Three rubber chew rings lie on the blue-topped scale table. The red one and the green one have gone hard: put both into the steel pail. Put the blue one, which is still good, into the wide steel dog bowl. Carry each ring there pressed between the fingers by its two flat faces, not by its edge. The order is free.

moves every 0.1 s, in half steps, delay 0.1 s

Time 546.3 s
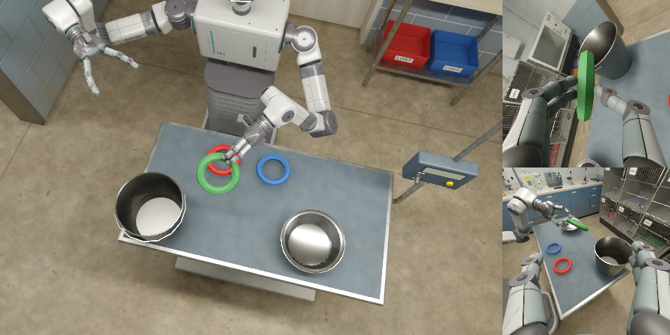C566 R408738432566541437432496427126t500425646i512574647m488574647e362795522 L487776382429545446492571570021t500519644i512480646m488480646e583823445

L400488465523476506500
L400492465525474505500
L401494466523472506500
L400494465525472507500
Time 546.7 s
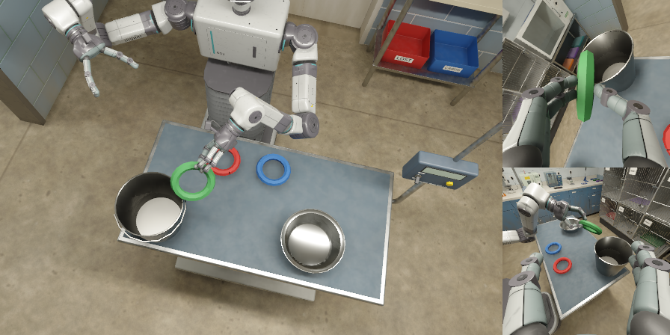C566 R408738432566541437432496427126t500425646i512574647m488574647e362794522 L466775374438553443476557579021t500519644i512480646m488480646e561813440

L400496465525472507500
L401496466525472507500
L403496465523474506500
L412496468522476504500
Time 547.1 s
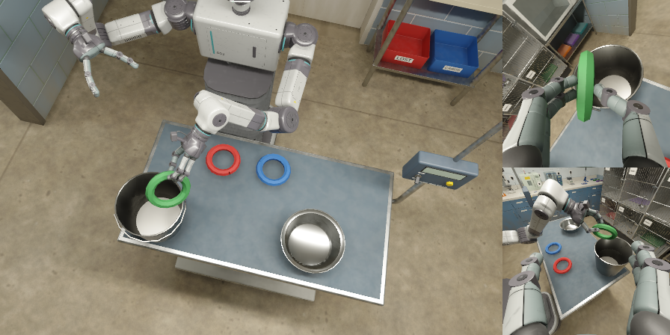C566 R408738432566541437432496426126t500425646i512574647m488574647e362794521 L445775366447562442458541581021t500519644i512480646m488480646e538799441

L425496476518480505500
L448498485512486504500
L469498490508490504500
L488498496
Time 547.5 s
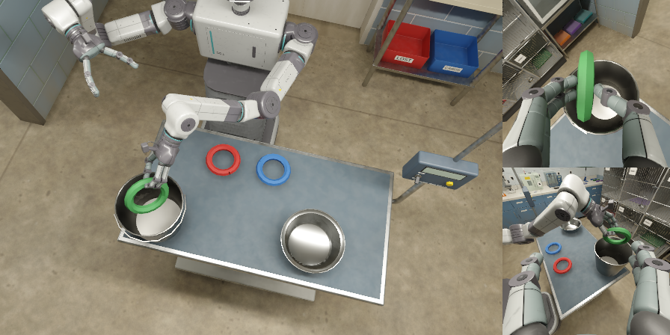C566 R408738432566541437432496426126t500425646i512574647m488574647e362794521 L433775362452567443449532580021t500519644i512480646m488480646e525785447

hold
hold
hold
hold
